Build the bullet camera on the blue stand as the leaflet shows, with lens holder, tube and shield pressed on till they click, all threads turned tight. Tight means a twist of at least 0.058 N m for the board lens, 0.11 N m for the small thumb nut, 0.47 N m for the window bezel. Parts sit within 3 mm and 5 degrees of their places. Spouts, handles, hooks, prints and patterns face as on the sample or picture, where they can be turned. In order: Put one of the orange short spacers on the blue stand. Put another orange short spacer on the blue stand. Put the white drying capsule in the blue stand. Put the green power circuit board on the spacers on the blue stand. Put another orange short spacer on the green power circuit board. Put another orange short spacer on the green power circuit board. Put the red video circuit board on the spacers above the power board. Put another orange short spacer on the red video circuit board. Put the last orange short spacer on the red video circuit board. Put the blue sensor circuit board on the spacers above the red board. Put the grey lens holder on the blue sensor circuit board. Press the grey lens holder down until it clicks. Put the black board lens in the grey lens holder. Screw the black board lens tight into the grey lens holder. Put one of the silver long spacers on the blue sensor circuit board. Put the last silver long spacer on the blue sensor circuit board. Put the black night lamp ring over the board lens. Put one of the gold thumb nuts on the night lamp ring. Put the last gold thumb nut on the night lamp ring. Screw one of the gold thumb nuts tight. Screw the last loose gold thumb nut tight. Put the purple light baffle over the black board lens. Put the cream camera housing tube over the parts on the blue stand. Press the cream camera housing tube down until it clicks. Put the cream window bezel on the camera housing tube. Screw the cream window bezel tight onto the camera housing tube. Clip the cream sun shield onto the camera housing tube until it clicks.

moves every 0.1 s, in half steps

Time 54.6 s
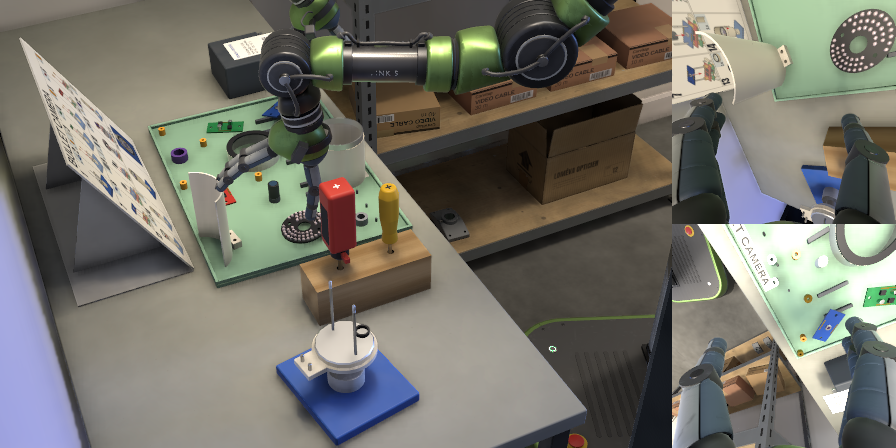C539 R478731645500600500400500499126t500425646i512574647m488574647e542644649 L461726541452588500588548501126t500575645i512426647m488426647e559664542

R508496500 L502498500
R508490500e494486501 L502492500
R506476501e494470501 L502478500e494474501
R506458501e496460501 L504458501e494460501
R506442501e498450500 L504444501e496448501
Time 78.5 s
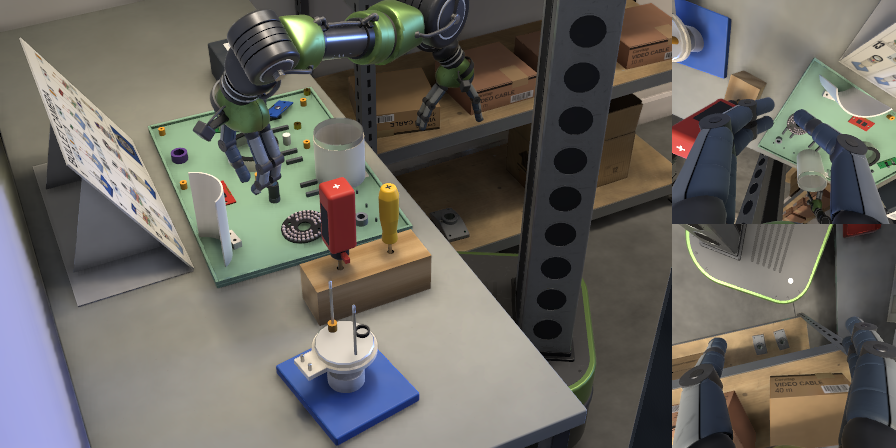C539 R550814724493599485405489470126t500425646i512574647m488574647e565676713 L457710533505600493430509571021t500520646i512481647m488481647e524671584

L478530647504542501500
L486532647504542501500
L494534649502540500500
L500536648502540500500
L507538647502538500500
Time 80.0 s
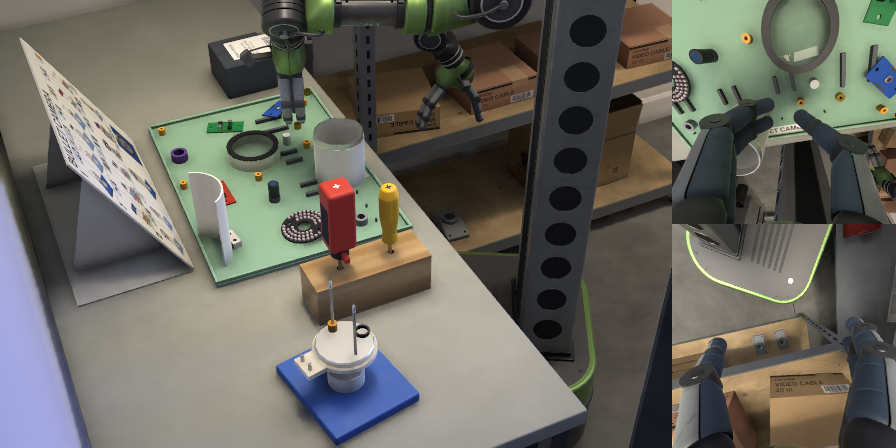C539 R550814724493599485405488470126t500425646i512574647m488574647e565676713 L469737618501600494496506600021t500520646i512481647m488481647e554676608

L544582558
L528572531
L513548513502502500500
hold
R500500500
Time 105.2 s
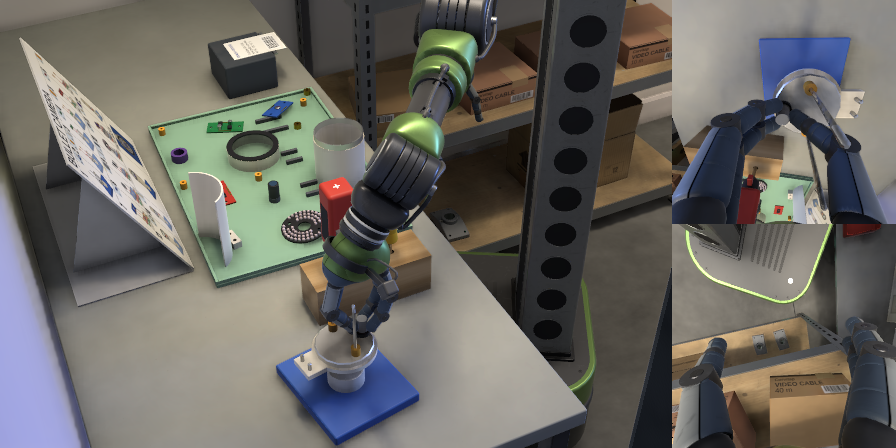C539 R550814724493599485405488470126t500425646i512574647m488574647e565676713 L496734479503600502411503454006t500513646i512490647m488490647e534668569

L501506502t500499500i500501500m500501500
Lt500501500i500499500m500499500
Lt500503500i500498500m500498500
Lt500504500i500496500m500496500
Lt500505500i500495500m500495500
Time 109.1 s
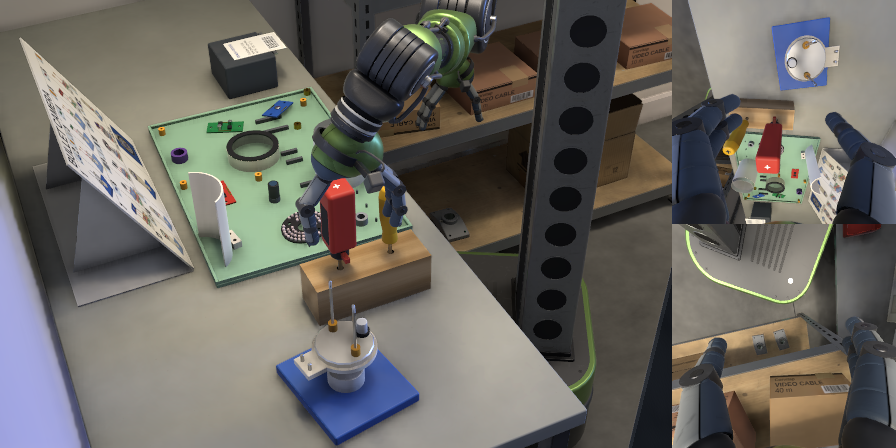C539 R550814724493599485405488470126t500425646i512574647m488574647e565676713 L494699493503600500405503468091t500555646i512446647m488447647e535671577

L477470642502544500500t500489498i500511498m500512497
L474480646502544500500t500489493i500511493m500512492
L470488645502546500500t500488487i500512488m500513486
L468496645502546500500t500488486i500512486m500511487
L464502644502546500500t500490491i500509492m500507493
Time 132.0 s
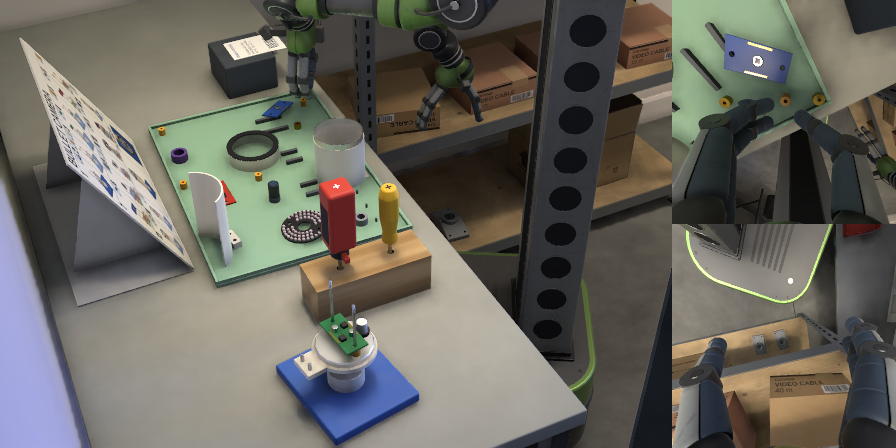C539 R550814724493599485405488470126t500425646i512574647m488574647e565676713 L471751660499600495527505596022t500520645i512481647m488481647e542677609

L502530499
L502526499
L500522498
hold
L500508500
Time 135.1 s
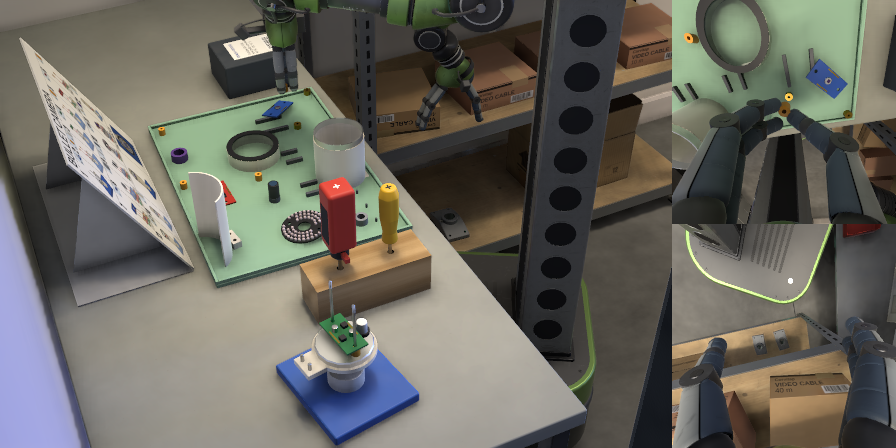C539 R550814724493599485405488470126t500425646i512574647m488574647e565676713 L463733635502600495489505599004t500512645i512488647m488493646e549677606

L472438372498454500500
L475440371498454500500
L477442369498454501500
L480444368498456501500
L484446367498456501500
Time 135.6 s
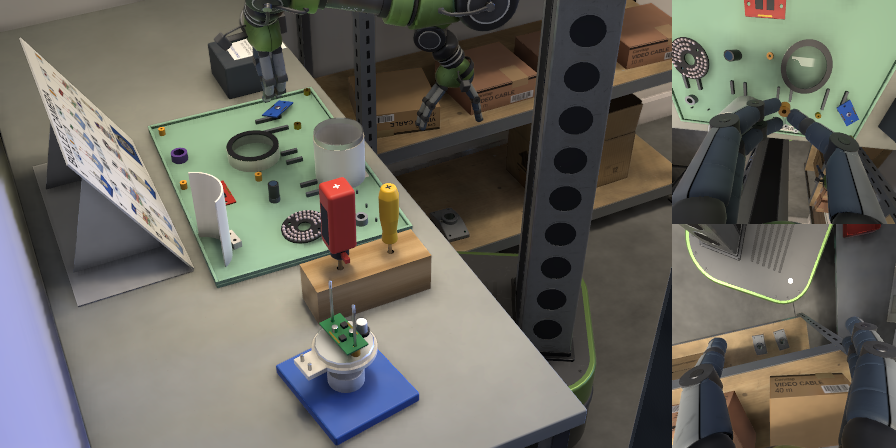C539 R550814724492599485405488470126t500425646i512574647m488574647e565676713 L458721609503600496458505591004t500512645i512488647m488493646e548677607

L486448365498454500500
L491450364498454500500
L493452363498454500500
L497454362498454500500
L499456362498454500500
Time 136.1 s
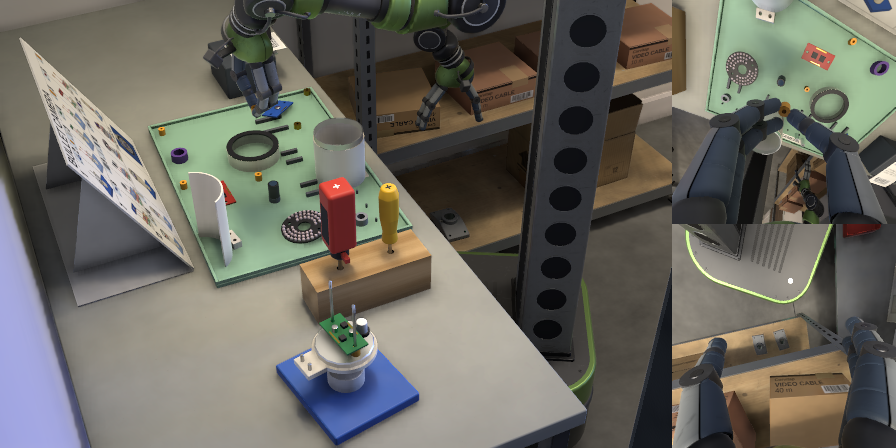C539 R550814724493599485405488470126t500425646i512574647m488574647e565676713 L455711582504600497432505573004t500512645i512488647m488493646e541676605

L504458361498454500500
L508460360498454500500
L514462362498452500500
L518464360500452500500
L524468362500452500500
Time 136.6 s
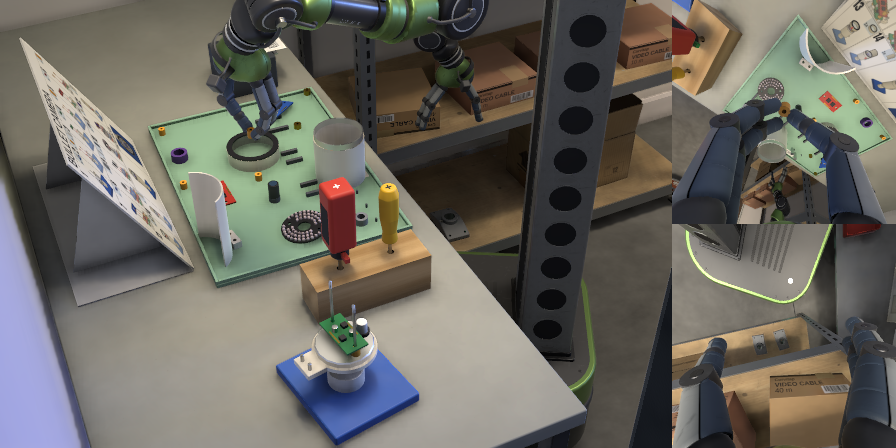C539 R550814724493599485405488470126t500425646i512574647m488574647e565676713 L456703554505600499412505546004t500512645i512488647m488493646e533675597

L528472361498452500500
L534476362498452500500
L538478363498452500500
L542484364498452500500
L548488365498452500500
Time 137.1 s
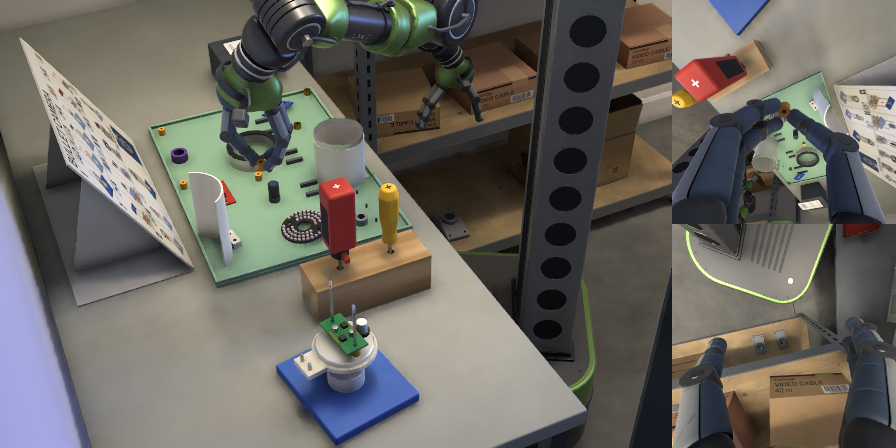C539 R550814724493599485405488470126t500425646i512574647m488574647e565676713 L463698526506600501401505514004t500512645i512488647m488493646e528672585

L554496367498454500500
L559502370498454501500
L565512373498452501500
L569522379498452500500
L571536389498454500500
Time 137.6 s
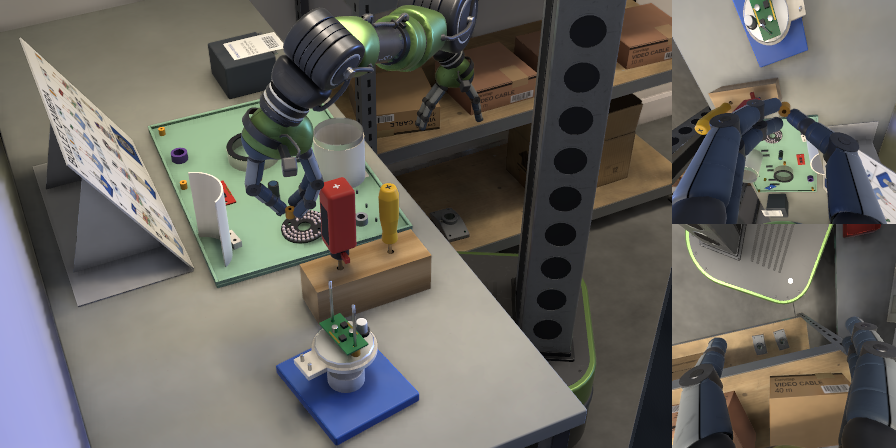C539 R550814724493599485405488470126t500425646i512574647m488574647e565676713 L474700499505600503402505481004t500512645i512488647m488493646e528669573

L568546403498458500500
L553552430498466500500
L537548457498476500500
L519534482498486500500
hold
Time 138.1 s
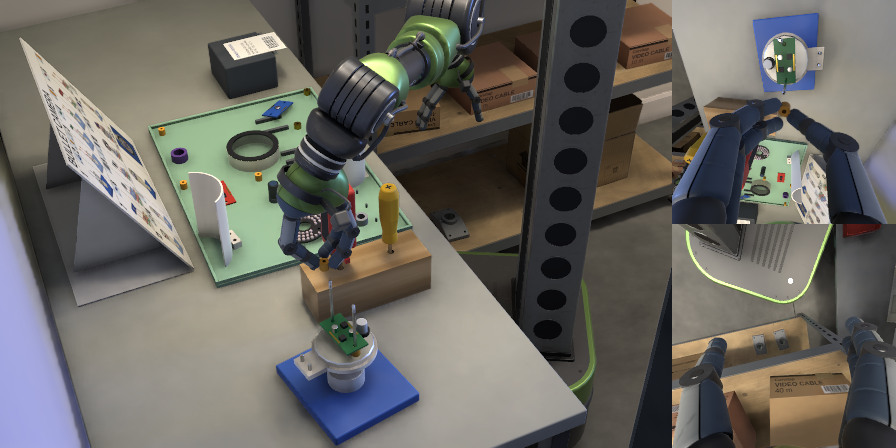C539 R550814724492599485405488470126t500425646i512574647m488574647e565676713 L484709485505600504409506460004t500512645i512488647m488493646e530667569

L504506501
hold
hold
hold
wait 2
L501496504
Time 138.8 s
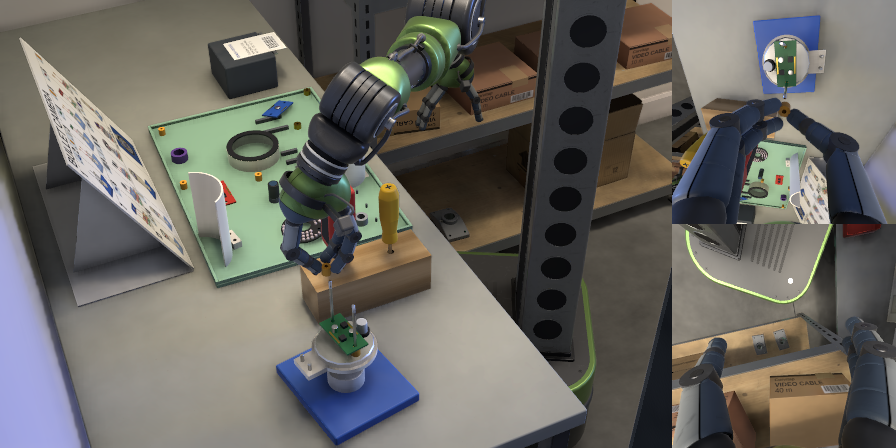C539 R550814724493599485405488470126t500425646i512574647m488574647e565676713 L484710484505600503409505459004t500512645i512488647m488493646e530667569

L501496506
hold
hold
hold
hold
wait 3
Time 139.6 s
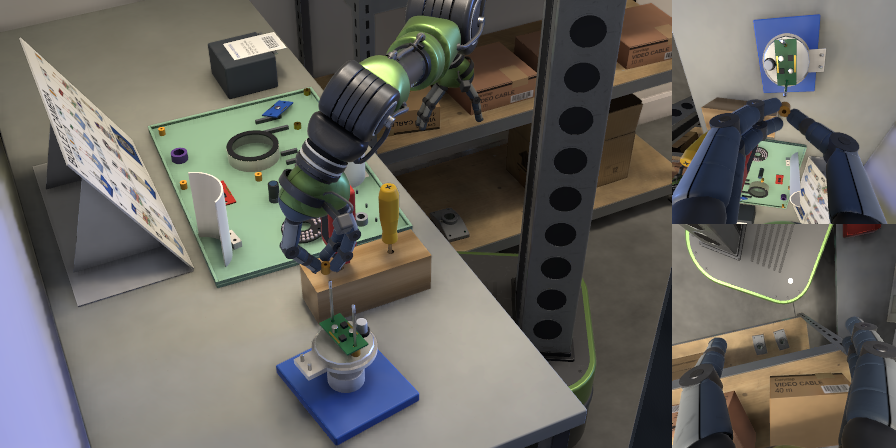C539 R550814724493599485405488470126t500425646i512574647m488574647e565676713 L484710485505600503409505459004t500512645i512488647m488493646e530667569

L505504495497500495500
L509510490494500492500
L509514488494500492500
L506518493
L505526497
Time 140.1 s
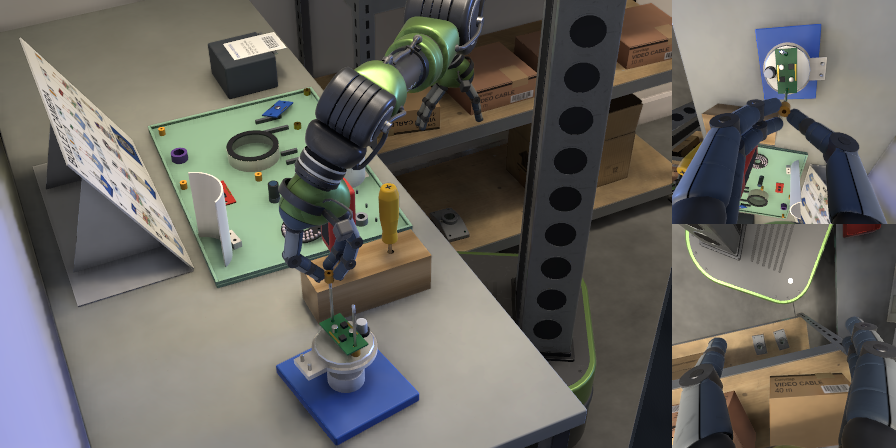C539 R550814724493599485405488470126t500425646i512574647m488574647e565676713 L485713483508600500409508459004t500512645i512488647m488493646e530667569

L504538501
L503552503
L501562502
L501566502
L501566502
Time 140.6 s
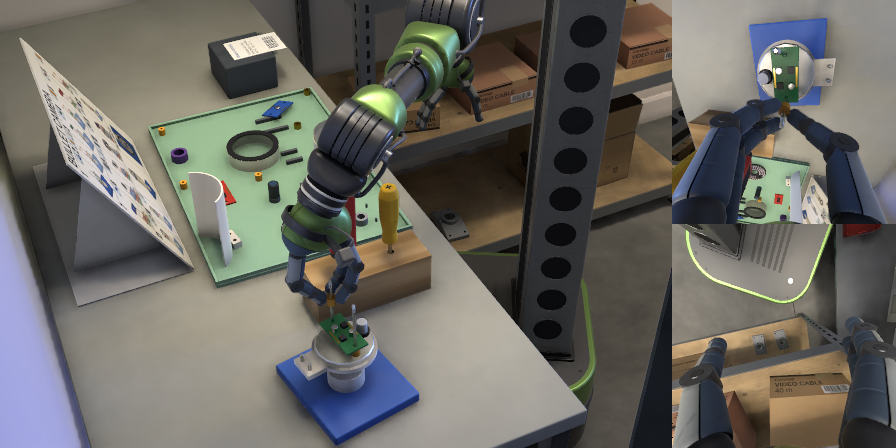C539 R550814724492599485405488470126t500425646i512574647m488574647e565676713 L485724483509600500409508459004t500512645i512488647m488493646e530667570

L501554502
L501538502t500499500i500503499
L501520502i500501500
Lt500501500i500499500m500499500
Lt500502500i500498500m500497500
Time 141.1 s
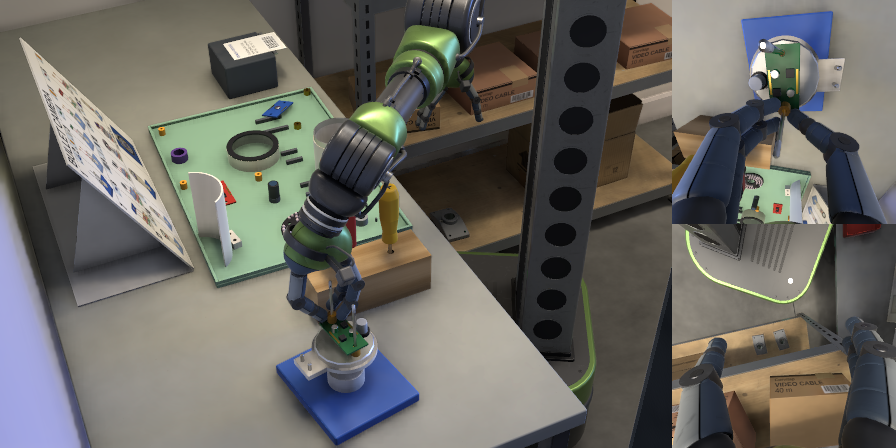C539 R550814724493599485405488470126t500425646i512574647m488574647e565676713 L485731483508600500409508459005t500512646i512488648m488492646e530667569

Lt500504500i500496500m500496500
Lt500505500i500495500m500495500
Lt500503500i500497500m500495501
Lm500496501
Li500500499m500497500
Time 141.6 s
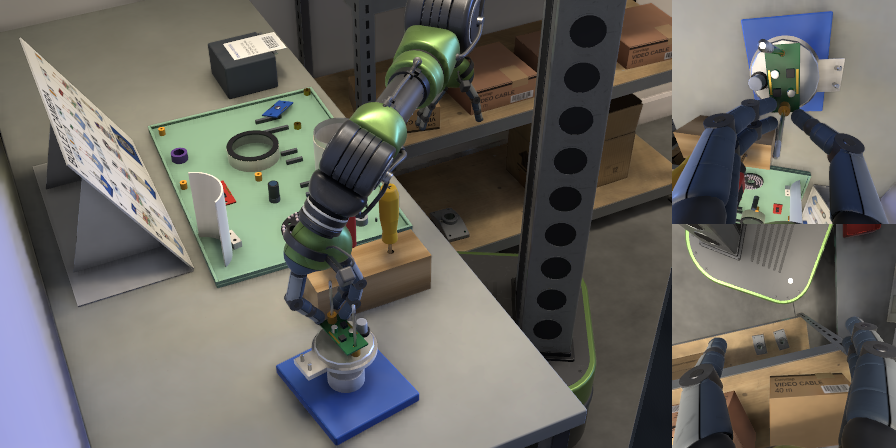C539 R550814724493599485405488470126t500425646i512574647m488574647e565676713 L485731483508600500409508459015t500517646i512483647m488486647e530667569

Lm500498500
hold
hold
L502474500
L502446500
L502414500
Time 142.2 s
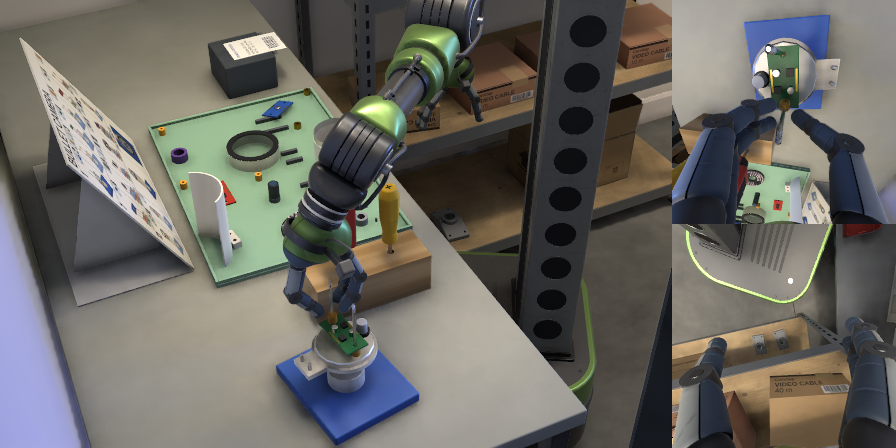C539 R550814724493599485405488470126t500425646i512574647m488574647e565676713 L485726483508600500409508459016t500517646i512484647m488485646e530667570

L501398502
L496404507500504500500
L487420513500510500500
L464442533500518500500
L440458554500524500500t500503500i500497500m500496500
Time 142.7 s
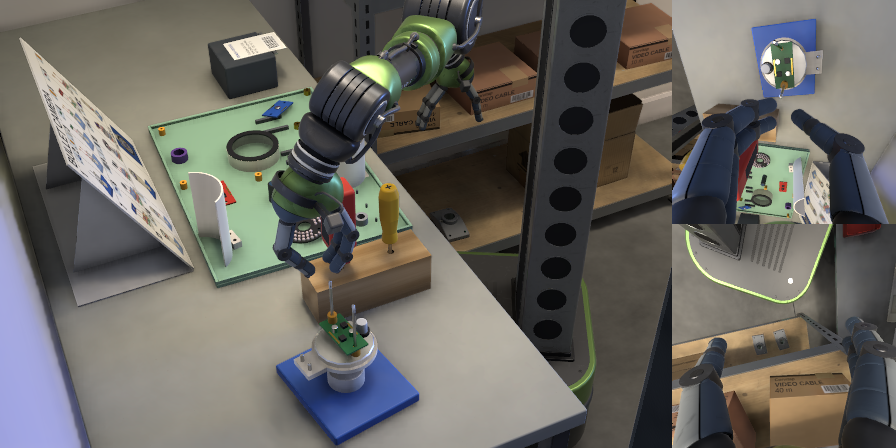C539 R550814724492599485405488470126t500425646i512574647m488574647e565676713 L482710485508600499407507464016t500517646i512484647m488485646e529667569

L422474580502526500500
L413484601502528500500i500498500m500497500
L415494616502528500500
L422502623500528500500
L435512631501528502500
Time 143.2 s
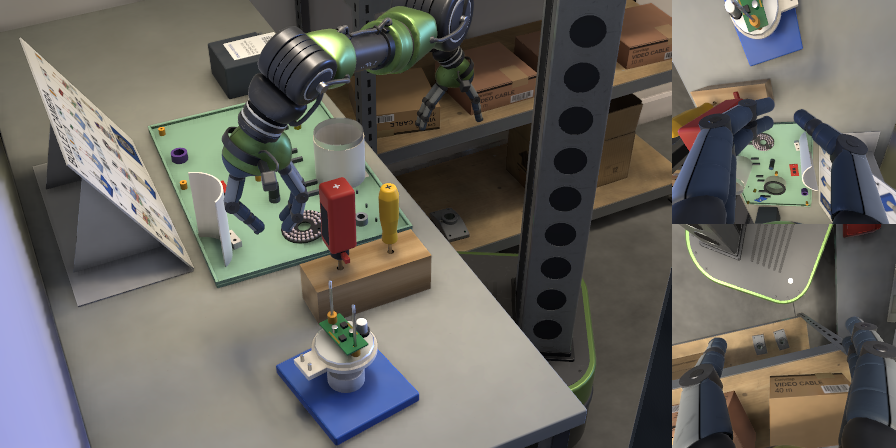C539 R550814724493599485405489470126t500425646i512574647m488574647e565676713 L465708506508600498402508483021t500520646i512481647m488481646e526670578

L446520635501528502500
L456526637501528502500
L463532639501528502500
L471536641502528500500
L477542641502528500500
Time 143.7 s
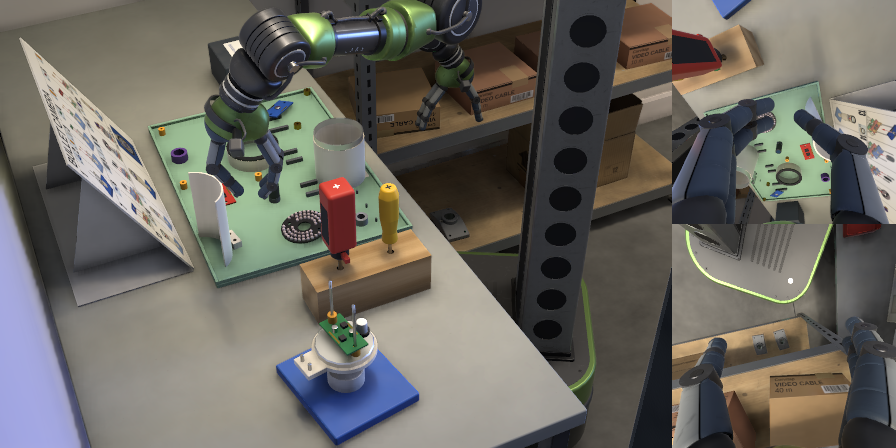C539 R550814724493599485405488470126t500425646i512574647m488574647e565676713 L456714534507600497400507503021t500520646i512481647m488481646e530674592

L484546640502528500500
L490550639501530502500
L492552638501530502500
L497556637501532502500
L497558635501532502500
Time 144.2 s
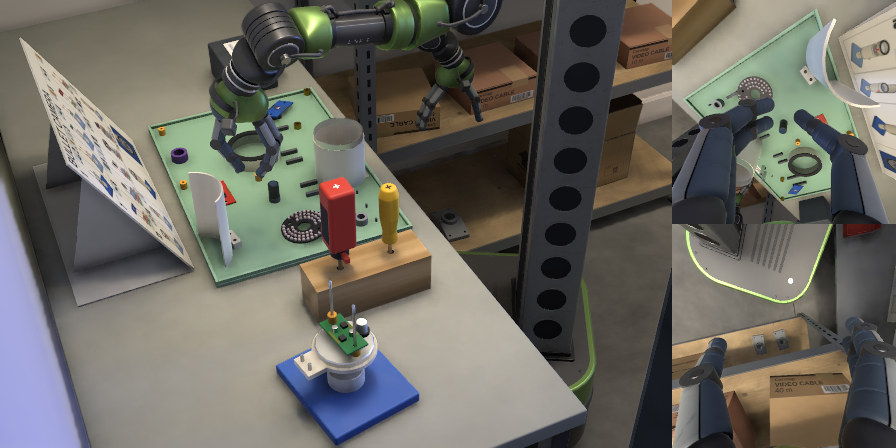C539 R550814724493599485405488470126t500425646i512574647m488574647e565676713 L453725562506600496403507524021t500520646i512481647m488481646e540676603

L498562633502532500500
L496566631502534500500
L495570628502536500500
L490574621503536503500
L487574610503534503500
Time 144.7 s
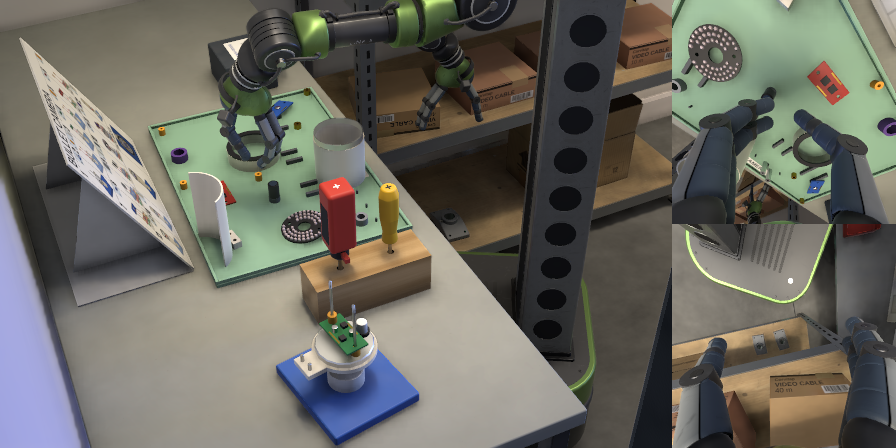C539 R550814724493599485405488470126t500425646i512574647m488574647e565676713 L451739588505600495412506546021t500520646i512481647m488481646e547677607

L487568583502526500500
L491558555502518500500
L495538530
hold
hold
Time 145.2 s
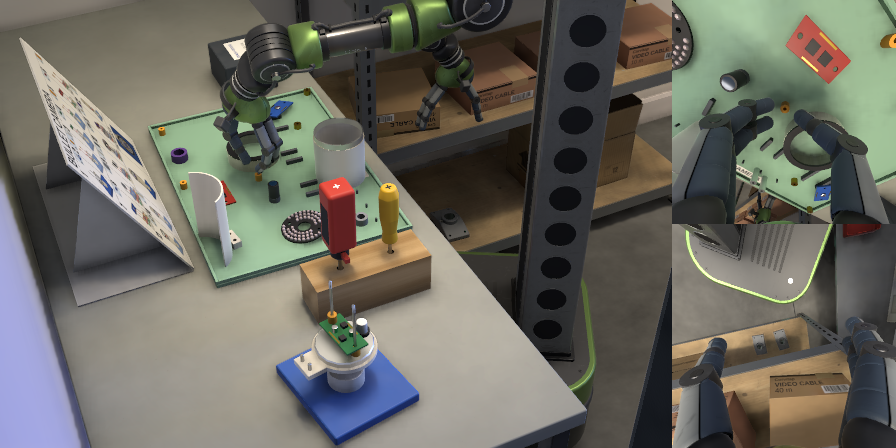C539 R550814724493599485405488470126t500425646i512574647m488574647e565676713 L450749597504600496417506555021t500520646i512481647m488481646e545677607

hold
hold
hold
hold
L500500498
hold
hold
L502500499
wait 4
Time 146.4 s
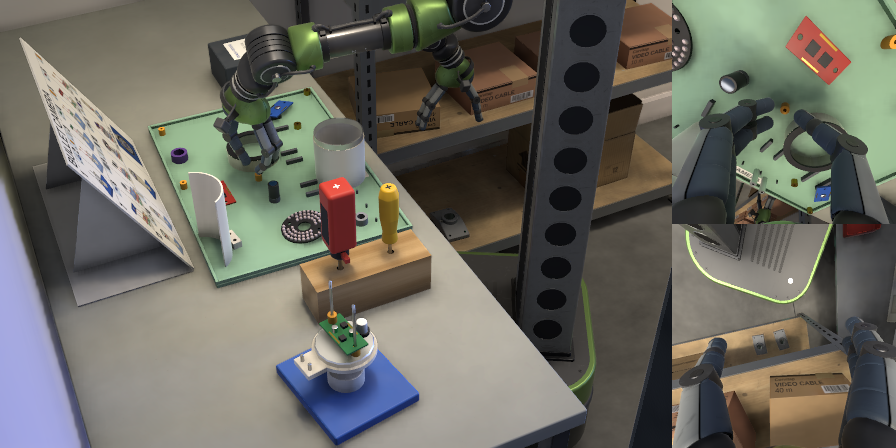C539 R550814724493599485405488470126t500425646i512574647m488574647e565676713 L450749597504600496417505555021t500520646i512481647m488481646e545677607

hold
L502514500
L501526502
L501532502
L501530502
L502526500
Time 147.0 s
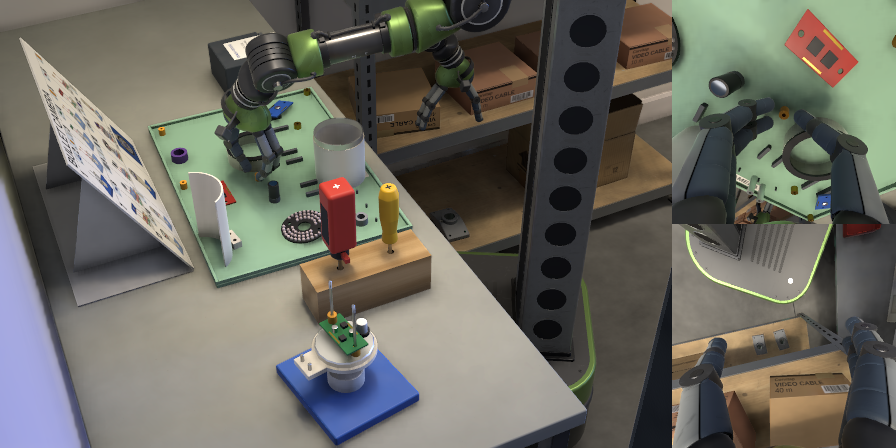C539 R550814724493599485405488470126t500425646i512574647m488574647e565676713 L450753597504600496417505555021t500520646i512481647m488481646e544677607

L502522500
hold
hold
L502502500
Lt500495500i500504500m500504500
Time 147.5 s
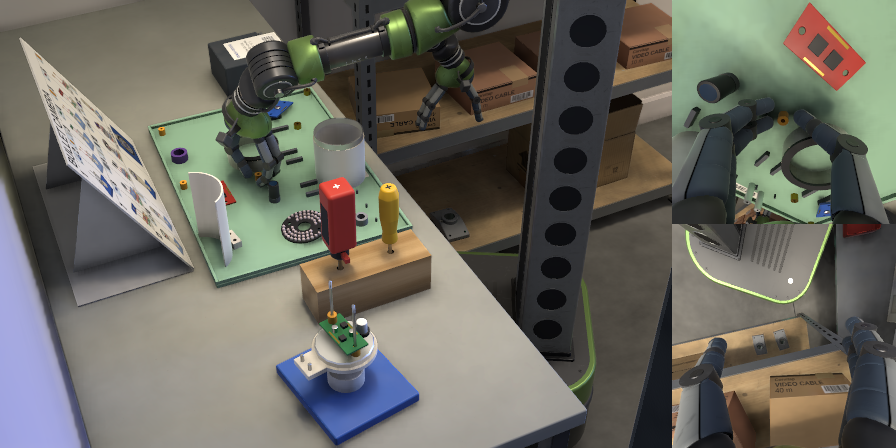C539 R550814724493599485405488470126t500425646i512574647m488574647e565676713 L449756597504600496417505555021t500519646i512481647m488481646e544677607

Li500505500m500505500
Lt500494500i500505500
Lt500494500i500505500m500505500
Lt500494500i500505500m500505500
Lt500494499i500505500m500505500
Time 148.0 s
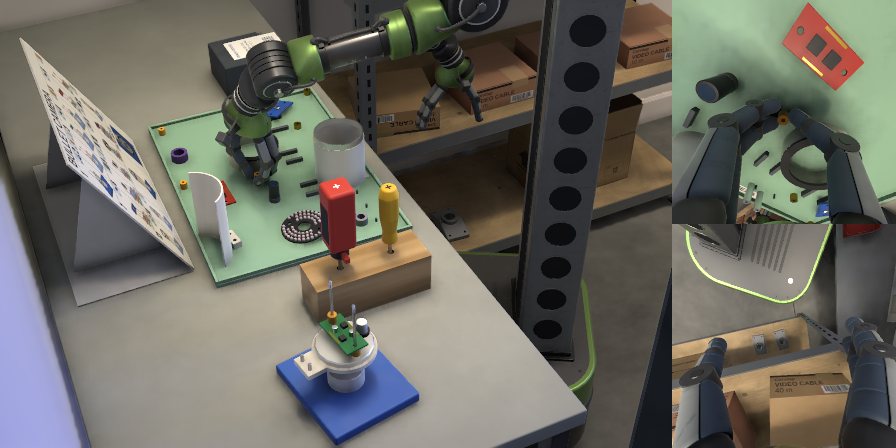C539 R550814724493599485405488470126t500425646i512574647m488574647e565676713 L449756597503600496417505555008t500513646i512489647m488488647e544677607

Lt500493499i500505500m500505500
Lt500499499i500505500m500500499
Li500505500m500500499
Lt500497499i500501500m500504499
Li500499499
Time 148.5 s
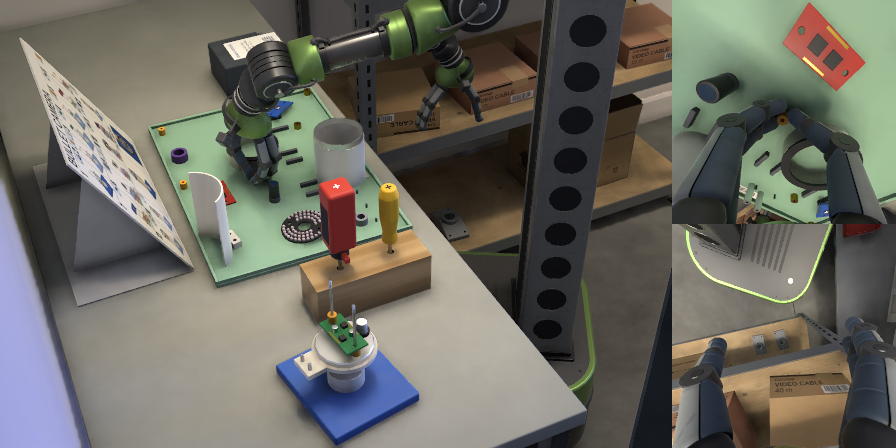C539 R550814724493599485405488470126t500425646i512574647m488574647e565676713 L449756597504600496417505555004t500512646i512494647m488488647e544677607

hold
Lm500503499
hold
hold
L502484499
L503464495500498500500
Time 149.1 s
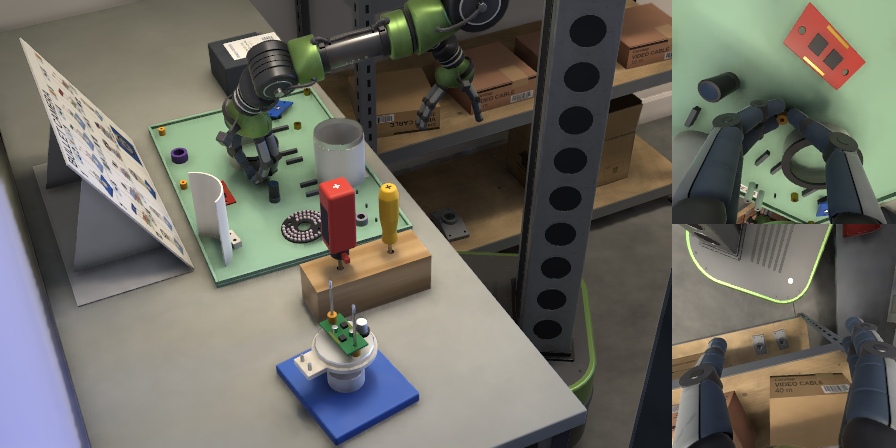C539 R550814724493599485405488470126t500425646i512574647m488574647e565676713 L450755597504600496417505555004t500512646i512492646m488488647e544677607

L503436478500496500500
L504418458500492500500
L506410430
L509410410500494500500
L509416391
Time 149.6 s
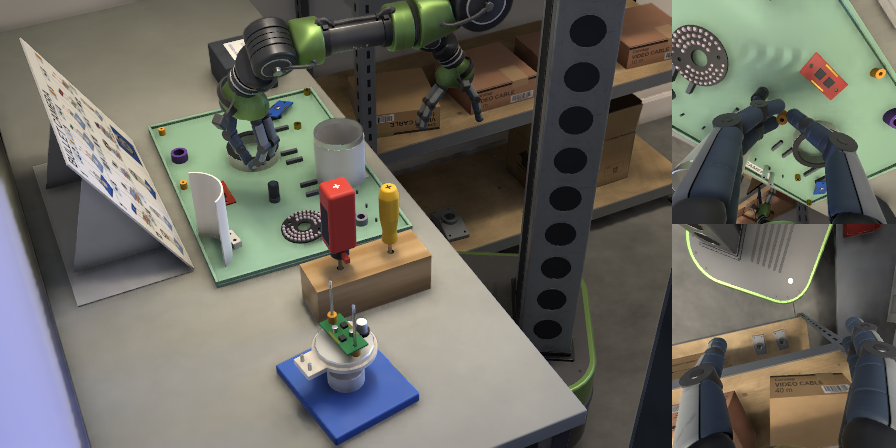C539 R550814724493599485405488470126t500425646i512574647m488574647e565676713 L450739586503600496415505552004t500511646i512492646m488488647e545677607

L511420383498496500500
L510426377
L510428377498496500500
L513432376500496500500
L513434374500494500500
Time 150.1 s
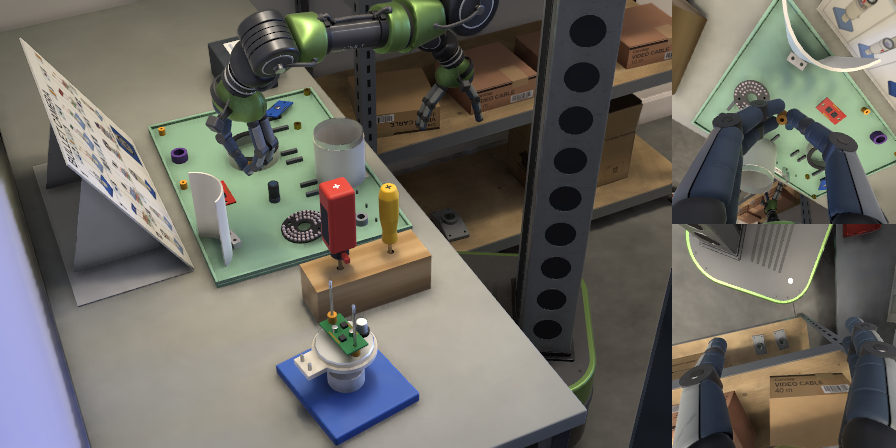C539 R550814724493599485405488470126t500425646i512574647m488574647e565676713 L452725561503600496413505550004t500511646i512492646m488488647e538676602

L516436372500490500500
L519438373499488498500
L522440372499484498500
L526444373499482498500
L532448372500478500500
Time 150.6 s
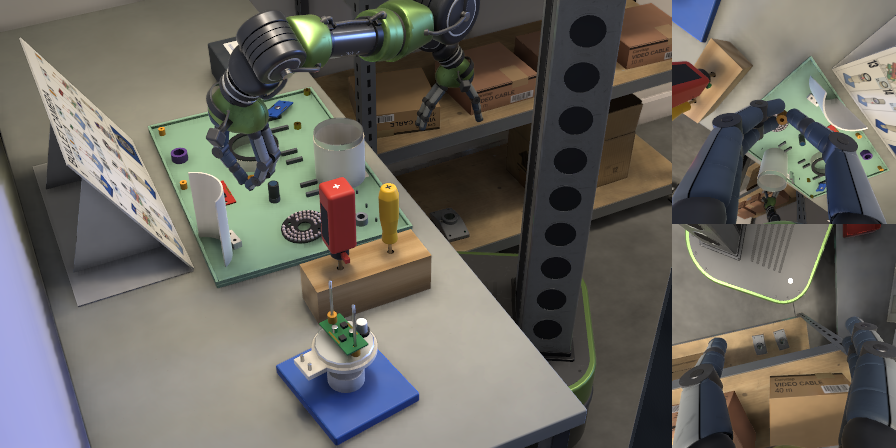C539 R550814724493599485405488470126t500425646i512574647m488574647e565676713 L456713535504600497409505541004t500511646i512492646m488488647e529674591

L538450373500474500500
L546456373500468500500
L552462373498464500500
L560472374498462500500
L568478378498460500500
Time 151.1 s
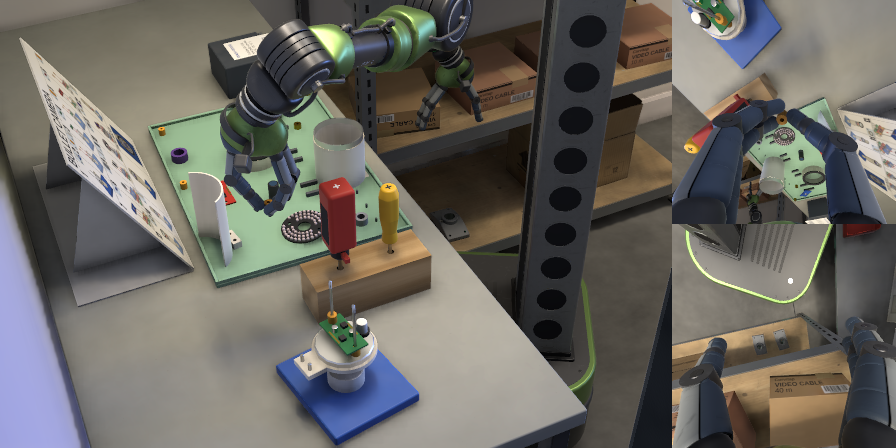C539 R550814724493599485405488470126t500425646i512574647m488574647e565676713 L465705509505600498402505519004t500511646i512492646m488488647e526670578

L575488382498458500500
L581496383498458500500
L586506387498460500500
L588510389498462500500
L586518397498466500500
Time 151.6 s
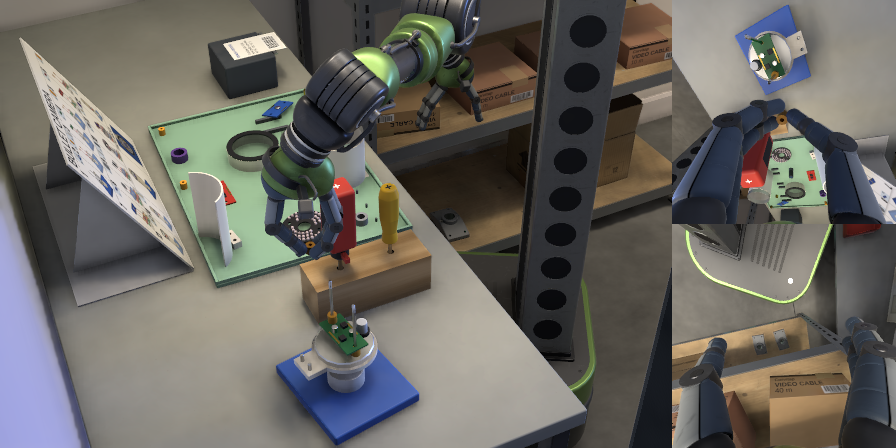C539 R550814724493599485405488470126t500425646i512574647m488574647e565676713 L481706485505600500401505491004t500511646i512492646m488488647e528666566

L582522406498470500500
L569522424498478500500
L552520444
L532512468500494500500
hold
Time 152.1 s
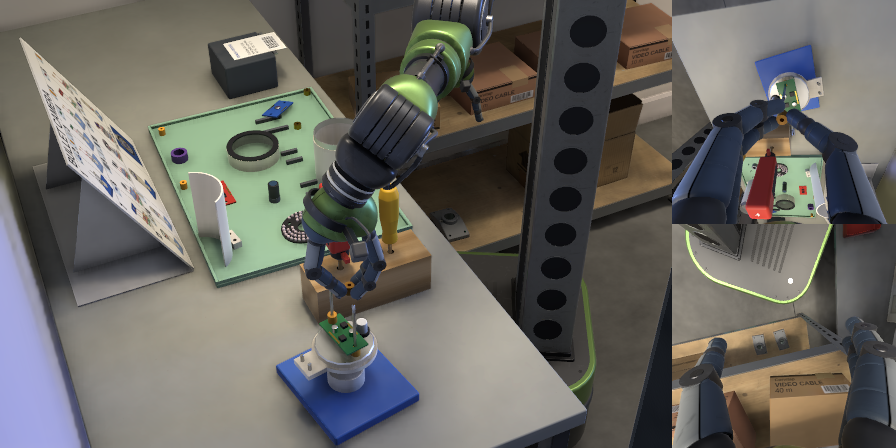C539 R550814724492599485405488470126t500425646i512574647m488574647e565676713 L492710472506600500402505478004t500511646i512492646m488488647e531662558

L505500497
hold
hold
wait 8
L504502493499500498500
L506506485499500494500
